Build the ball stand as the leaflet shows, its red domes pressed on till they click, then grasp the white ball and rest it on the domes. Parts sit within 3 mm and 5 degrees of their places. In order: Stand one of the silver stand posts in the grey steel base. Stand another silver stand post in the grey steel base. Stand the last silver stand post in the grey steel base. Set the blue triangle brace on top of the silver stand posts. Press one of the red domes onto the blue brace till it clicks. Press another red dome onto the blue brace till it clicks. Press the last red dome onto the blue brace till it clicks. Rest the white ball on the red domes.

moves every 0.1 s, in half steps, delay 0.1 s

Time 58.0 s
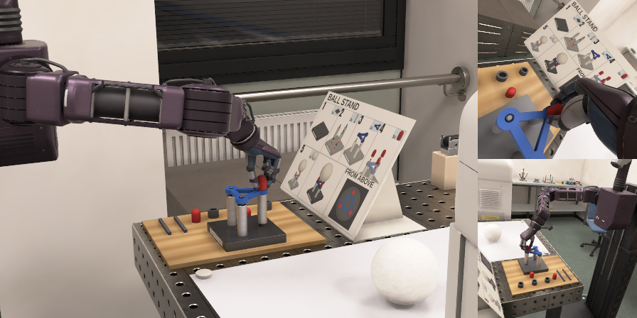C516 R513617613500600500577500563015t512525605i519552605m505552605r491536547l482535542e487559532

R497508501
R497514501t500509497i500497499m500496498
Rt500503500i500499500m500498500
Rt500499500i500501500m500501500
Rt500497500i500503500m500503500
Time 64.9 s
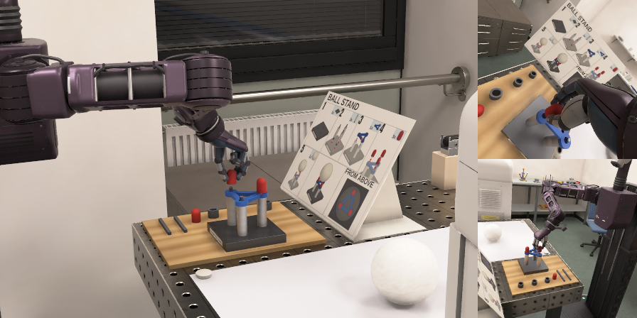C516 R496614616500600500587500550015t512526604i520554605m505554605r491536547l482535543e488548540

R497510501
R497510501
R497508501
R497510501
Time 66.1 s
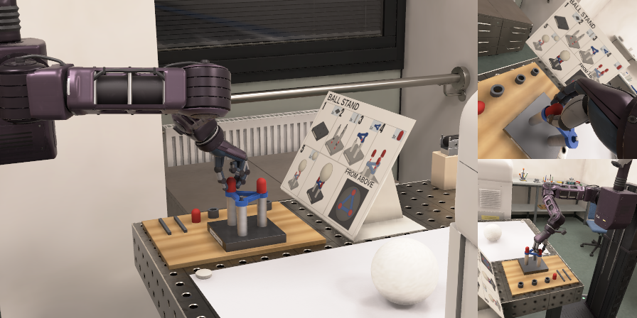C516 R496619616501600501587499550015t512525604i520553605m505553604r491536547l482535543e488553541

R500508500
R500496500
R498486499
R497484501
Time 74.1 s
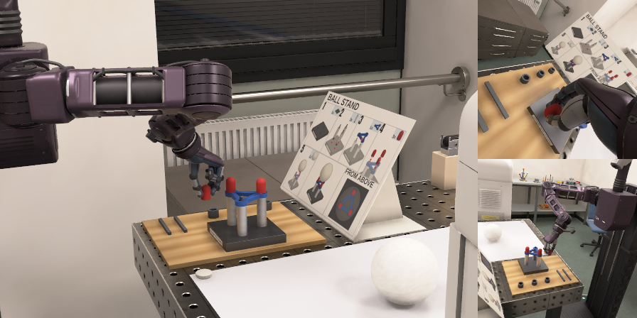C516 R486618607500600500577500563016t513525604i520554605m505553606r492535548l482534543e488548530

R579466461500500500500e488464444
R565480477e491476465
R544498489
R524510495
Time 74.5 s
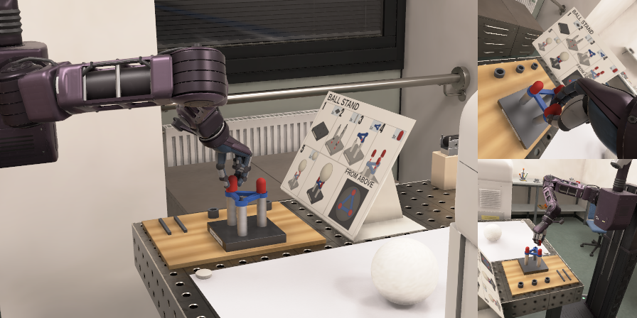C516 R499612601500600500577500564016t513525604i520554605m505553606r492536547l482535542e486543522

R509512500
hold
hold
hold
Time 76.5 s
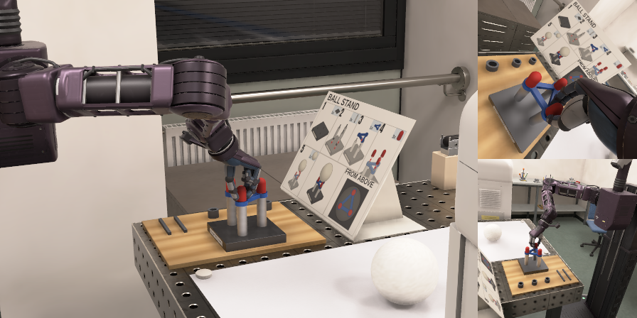C516 R502620600500600500577500564015t513525604i520553605m505552605r492536547l482535542e486549523

R498490499
R498486499
R497482501
hold
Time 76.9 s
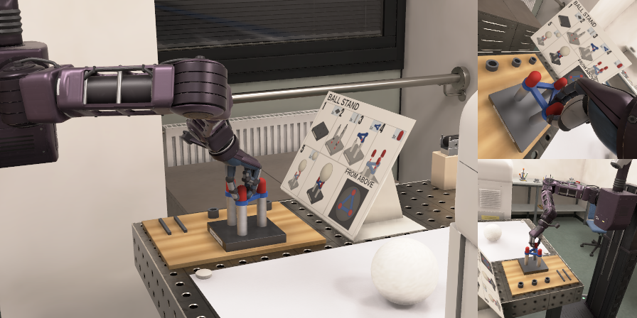C516 R502619600500600500577500564015t513525604i520553605m505552606r492536547l482535542e486548522

hold
hold
hold
hold
R499492502
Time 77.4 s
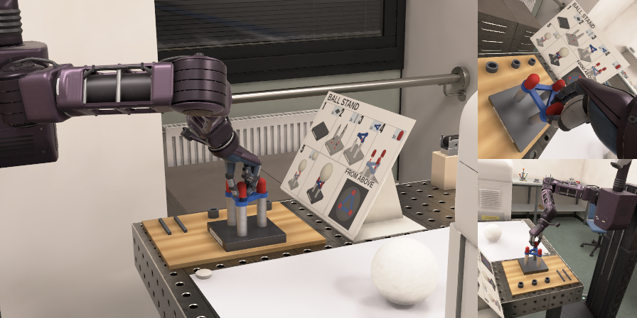C516 R502617600500600500577500563015t513525604i520553605m505552606r492536547l482535542e486547522

R499486502
R497486501
hold
R497498501
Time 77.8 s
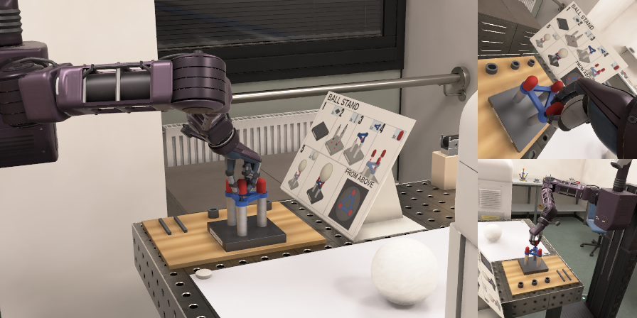C516 R502616600500600500577500564015t513525604i520553605m505552606r492536547l482535542e486546522

hold
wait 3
R497502501t502512497i499494498m499493497
R499508502e501498503
R499512502
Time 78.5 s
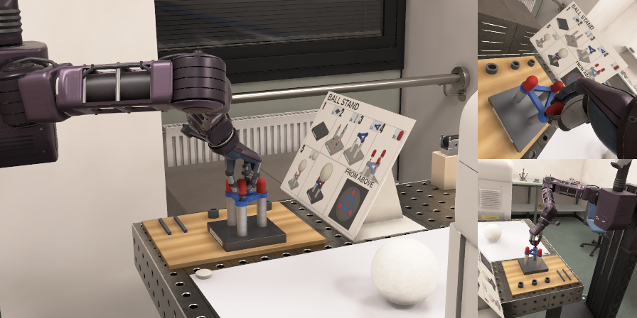C516 R502616600500600500577500563015t513525604i520553605m505552605r492536547l482535542e486546522

R499512502
R497512501t500512496
R497512501t500510497i500495499m500495498r500501499
R497514501t499508498i500496499m500496498
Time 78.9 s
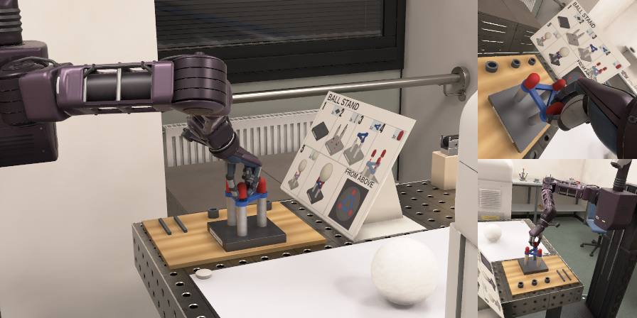C516 R502618600500600500577500564015t514525604i520553605m504551605r492536547l482535542e486547522

R499514502
R497514501
R497516501t500509498
R498516499t500511497
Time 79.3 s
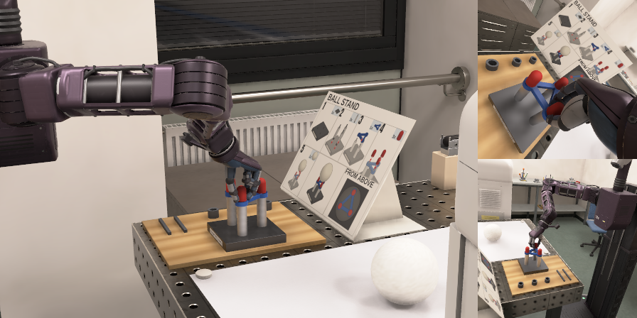C516 R502620600500600500577500564015t513524605i520552605m504551604r492536547l482535542e486548523

R498518499t501513496i499496499
R498520499t501514496
R498518499t501513496
R500510500t501514496m501495499
R500502500
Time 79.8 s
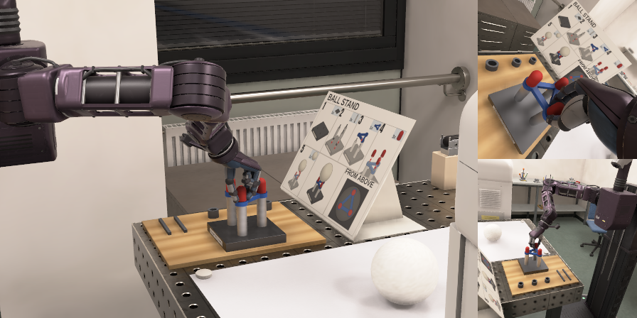C516 R502620600501600501577499564015t513524604i520552604m504551604r492536547l482535542e486549523

R500496500
R497490501
R497490501
Rt500512496i499494498m499493497
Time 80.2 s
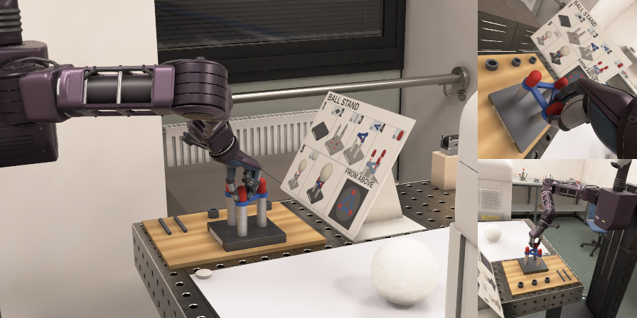C516 R502620600500600500577500564015t513525604i520553605m506552605r492536547l482535542e486548522

hold
hold
hold
R497500501
R497504501t500509498i499496499m500495498
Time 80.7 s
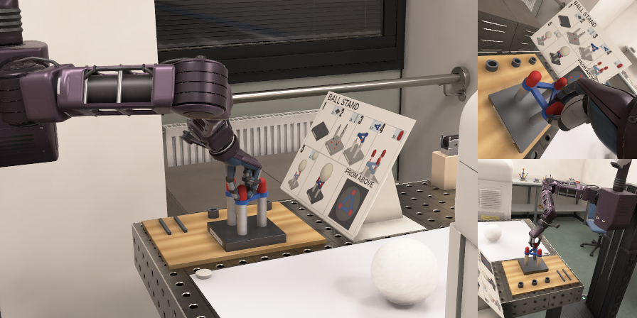C516 R502619600500600500577500564015t513525604i520553605m505552605r492536547l482535542e486548522

R497502501t500503499i500499499m500498499
Rt500499500i500501500m500501500
Rt500497500i500504500m500504500
R497496501t500496500i500505500m500505500
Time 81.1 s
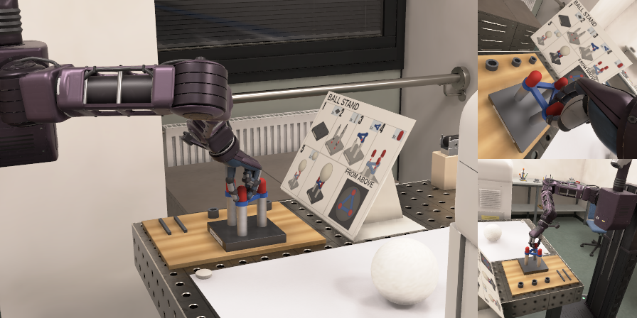C516 R502620600500600500577500563017t513524604i520554605m505553605r492536547l482535542e486548522

Rt500493500i500507500m500509500r500498503l501498502
R497494501t500495500i500505500m500507500r500499503l500498504
R497484501r500498506
R501470498m501501500r500500504l500499505
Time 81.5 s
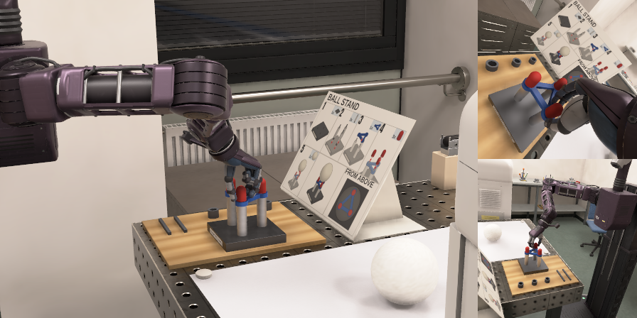C516 R502619600500600500577500563031t513518605i520561605m505561605r492535549l482533545e486548522

R509466489501504498500e494476484
R523470473502508495500r500500502l501500503e491478472
R544476450503514493500e486486454
R564480430504516491500r500500502l500500501e480492438
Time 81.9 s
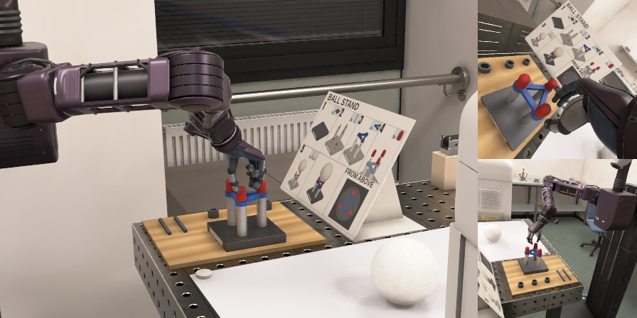C516 R505613596502600501579498561032t513517604i520561605m506561605r492535553l482533549e485544520

R578484414503520488500l500500501
R582488410503520488500r500500501
R583490408503520488500r500499501
R582492410505518489500e474506446
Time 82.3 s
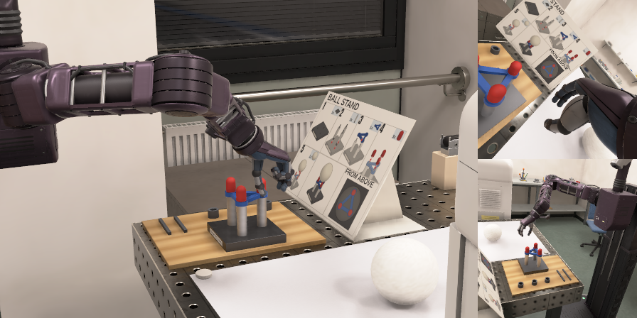C516 R520611581509600503586491551032t513517604i520561605m506561605r492535555l482533550e481544507

R582496410505518489500e475504454
R584496411505518489500
R585498409503520488500
R584498411503520488500
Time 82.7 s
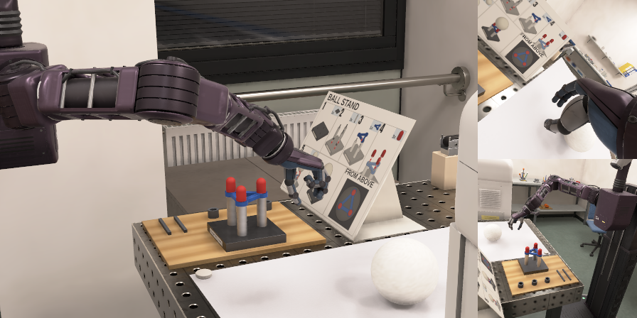C516 R537610563516599505590484540032t513517604i520561605m506561605r492534555l482533550e476545499

R584500411503520488500
R584502411505518489500e498510495
R583506412505518489500e505510504
R579508417505518489500
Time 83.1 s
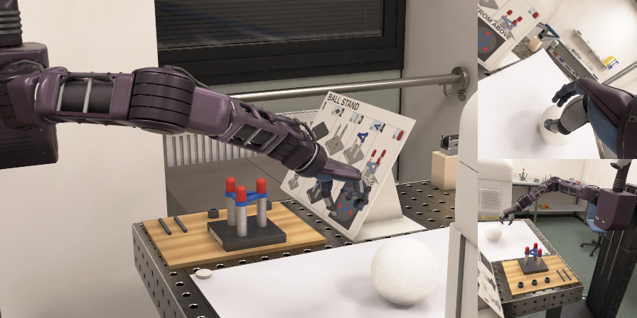C516 R553610546523597505593477528032t513517604i520561605m506561605r492534555l482533550e475548495

R569512430502518490500
R554516448502514490500
R535520472501510492500
R518522488
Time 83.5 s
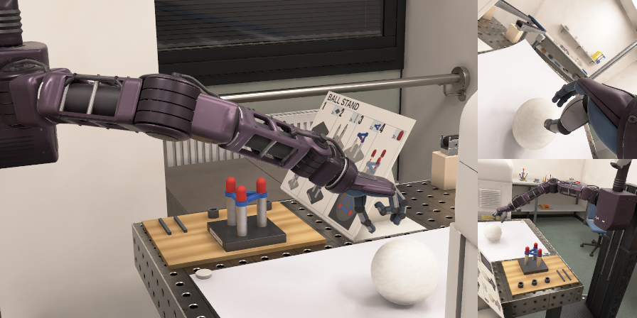C516 R566613533529596505594470518032t513517604i520561605m506561605r492534555l482533550e476551498

R506514501
R501504503500502500500
hold
R497498501
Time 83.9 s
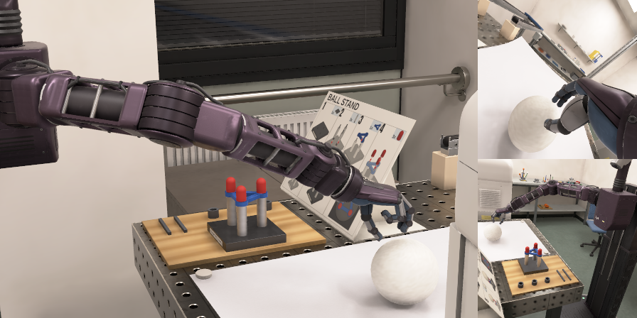C516 R568616532530595505594470516032t513517604i520561605m506561605r492534555l482533550e477554500

hold
Rt499499500i500503500
Rt499488502i500515500m500509501r500499504l500500501
Rt499471498i499531496m499523499r498508525l500500513
Rt499461490i498538489m498538492r496537541l497517534
Rt499464484i497533486m498540486r496570530l494553533
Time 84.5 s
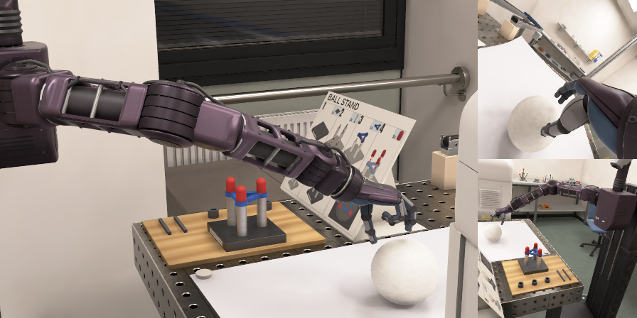C516 R568616532530595505594470515067t512500605i520582604m505575606r492535570l482532557e477554500

Rt500476485i498521487r498566512l491571508
Rt501488491m499515491r501542495l492556489
Ri500504497r502515494l498527482
Rt501498497r501509494l500509491
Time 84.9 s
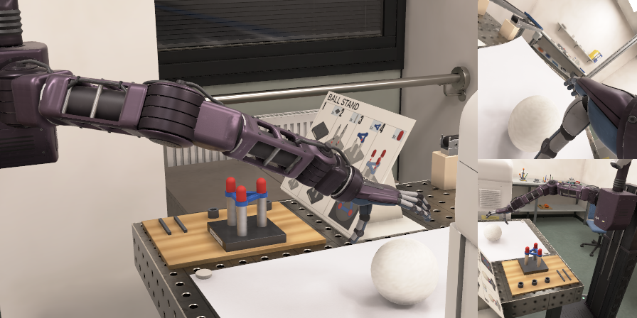C516 R568616532530595505594470515081t512469590i518609590m503610592r488604592l473600576e477554500

R499506502t500501500m500499500r501503498l502502498
R505522504t500504503i500498502m500498502
R511544505t500501501i500499500m500499500
R516562507501500498500t500504503i500497502m500499501
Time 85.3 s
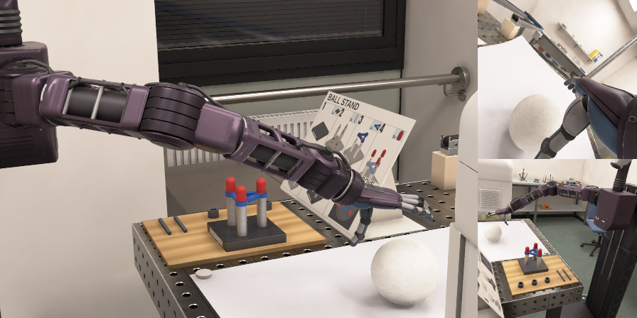C516 R569618533530595505594470516081t513471591i518609590m503609592r490608589l475604572e478555500

R517566506t501500500i500500501
R515552505t500503502i500499501m500499501
R510532502t500503503i500496504m500495504r500496504l501496505
R505520502i500494504
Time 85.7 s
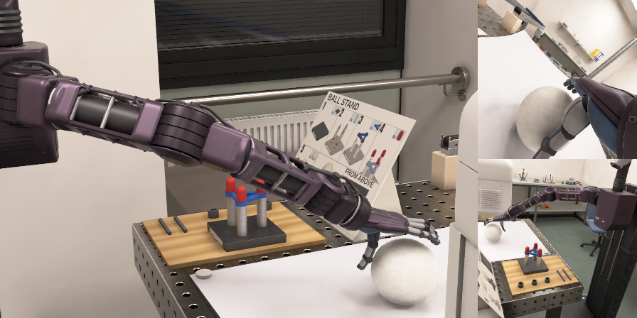C516 R572629534530595505594469515081t513472592i518608592m503609592r490608590l475604572e481563507

Ri500495504m500495504r500496504l501496505
R499502502t500501501i500495504m500495504r500494504l501496504
Rt500501501i500496504m500495504r500494504l501495504
Rt500502501i500495503m500499500r500494504l500495504
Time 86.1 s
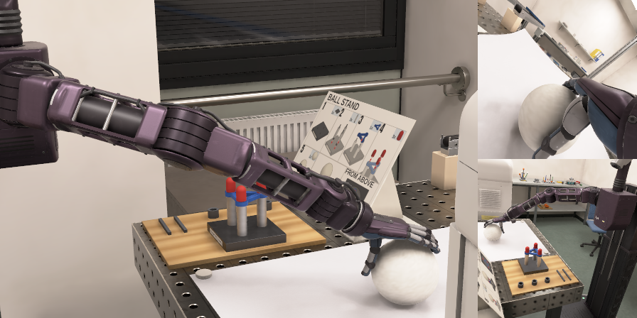C516 R573631534531595505594469515081t513475595i518602596m503603597r490602595l476598578e481566510

Rt500503502i500499500m500501499r500495503l500495504
Rt500504503r500494503l500495504
R497498501t500501501i500495503m500499501r500499500l500498502
R497496501t500504502i500493504m500497502r500498501
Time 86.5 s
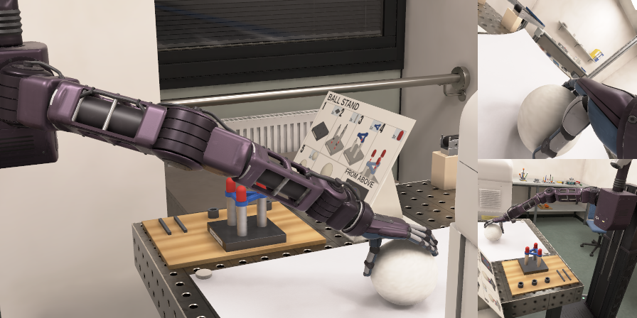C516 R573631534531595505594469515081t513478597i518601597m503603597r489598598l476592583e481566510

hold
Rt499506503i500494503m500496502l500499501
R497496501t500506502i500494503r500498501l500498501
R497492501
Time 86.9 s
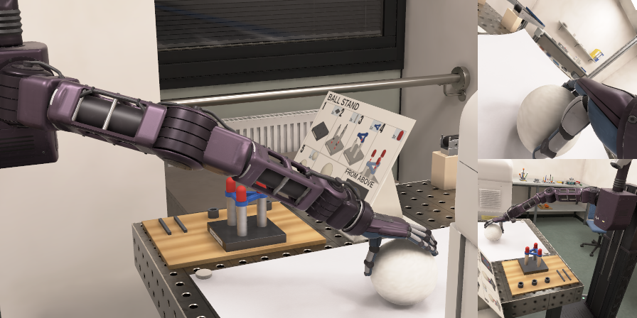C516 R573631534531595505594469515081t513479598i518599599m503600599r489598598l476591584e481565510

R497486501r500497501
R497478501t498504501i499493503
R497472501
R495468502
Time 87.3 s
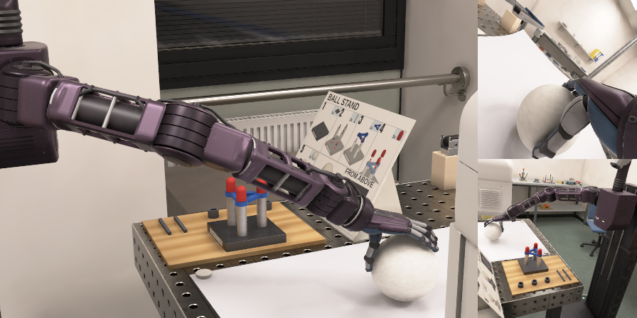C516 R573629533531595505594469515081t514481598i518600599m503601599r489598598l476590584e481564509

R497470503e502470496
Re501482498
hold
R497498501
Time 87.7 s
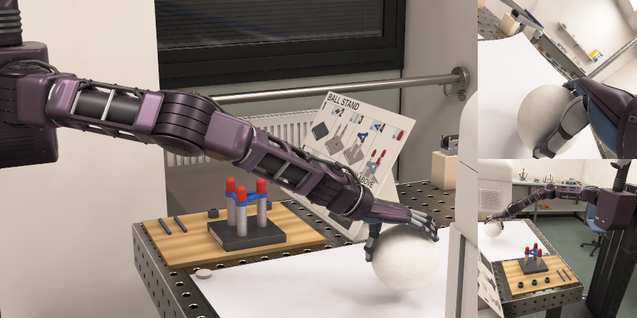C516 R573624534531595505594469515081t514481598i518600599m503601599r489598598l476590584e481559508

hold
Rt497503501i500493503m501496501r501496501
hold
hold
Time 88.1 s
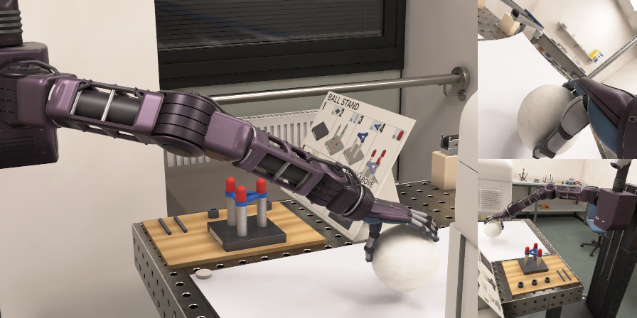C516 R573624533531595505594469515081t513481598i518600599m503601599r489598598l476590584e481559508

R497498503
hold
hold
hold
R486490511500496500500
